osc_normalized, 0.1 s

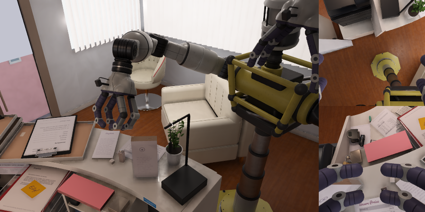R 937 -87 211, 41 34 -84, 30 -93 -23, 32, tips 29 -29 210, 29 29 211, -29 28 210, -29 -29 210. L 441 288 486, 14 0 -99, 0 -100 0, 202, tips 29 117 235, 29 -117 235, -29 -117 235, -29 117 235. Camera 1199 720 835, -44 -73 -53, -85 53 -2

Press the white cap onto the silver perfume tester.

[0.069, -0.013, -0.120, -0.018, 0.047, 0.025, 0.68, 0.000, 0.000, 0.000, 0.000, 0.000, 0.000, 0.000, 0.000, 0.000, 0.000, 0.000, 0.000, 0.000, 0.000, 0.000, 0.000, 0.000, 0.000, -1.00, 0.000, 0.000, 0.000, 0.000, 0.000, 0.000, 0.000, 0.000, 0.000, 0.000, 0.000, 0.000]
